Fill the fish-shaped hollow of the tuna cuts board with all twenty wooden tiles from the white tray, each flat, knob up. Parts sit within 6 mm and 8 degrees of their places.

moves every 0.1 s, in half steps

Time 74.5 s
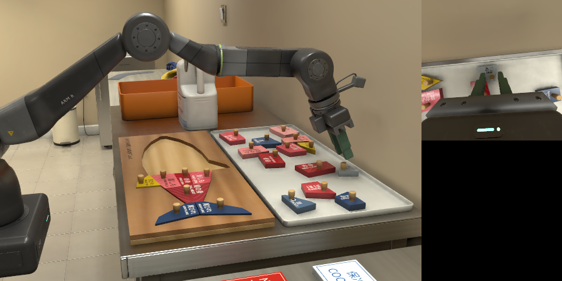C517 R579590509540591509522500402027e464517504

R498518501
R498536501
R498538501
R496524499
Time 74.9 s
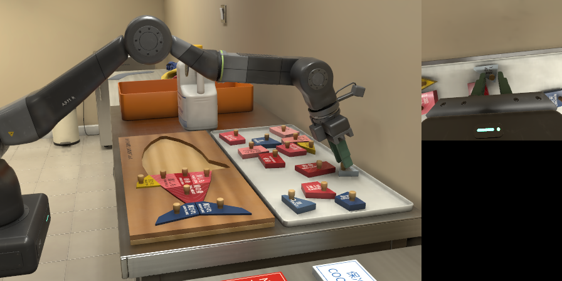C517 R579596509540591509522500402027e465519504

R498510499
hold
R498498501
R496498501500500500473
hold
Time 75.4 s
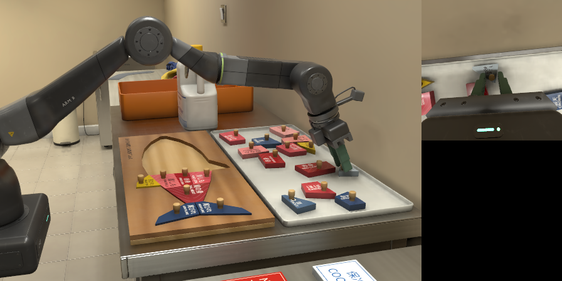C517 R578597509540591509522500402027e465519504

hold
hold
hold
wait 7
R498478501
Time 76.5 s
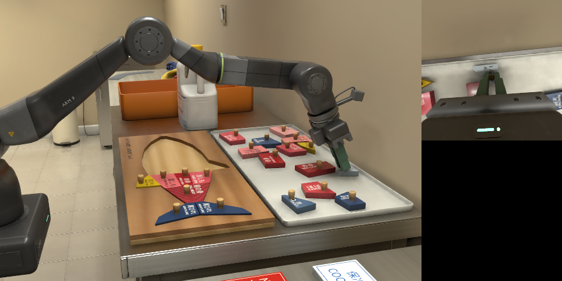C517 R578597509540591509522500402012e465519504

R494456502
R482436509
R463434518
R432446533
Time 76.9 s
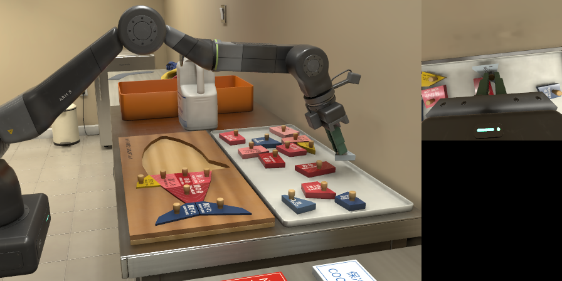C517 R575586511540591509522500402012e461512505

R403466547
R390484554
R388496555498498501500
R388500555
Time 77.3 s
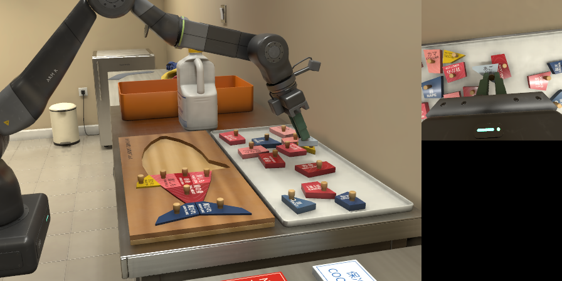C517 R553582522540591509522500402012e444493509

R387500556
R387498556
R388498555
R388500555
